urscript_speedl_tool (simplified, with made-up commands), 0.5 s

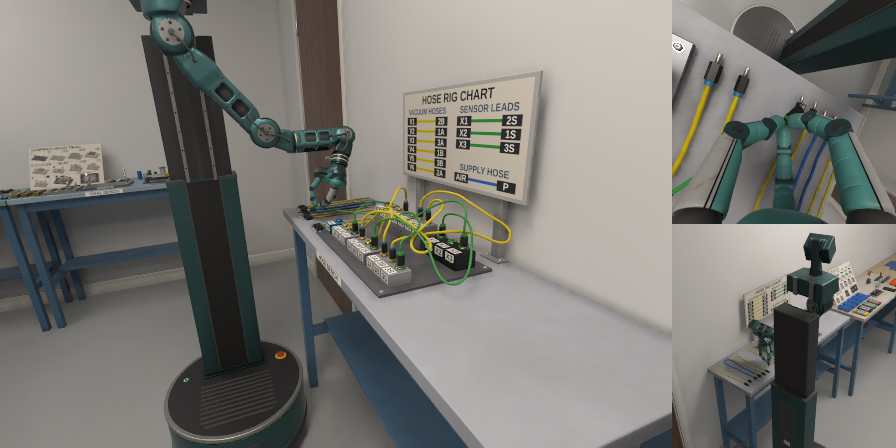R -73 290 1155, -48 87 12, -23 -25 94, 5, tips 0 -8 152, 12 7 150, -8 5 152. Base. Camera 1230, -2 30 95, 100 6 0

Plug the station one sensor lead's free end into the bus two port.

speedl(in_tool([0.002, 0.001, -0.005, 0.02, -0.03, -0.03]), a=5)
rq_move(255)
set_thumb([0.000, 0.000, 0.000])
set_index([0.000, 0.000, 0.000])
set_middle([0.000, 0.000, 0.000])
set_base([0.000, 0.000, 0.000])
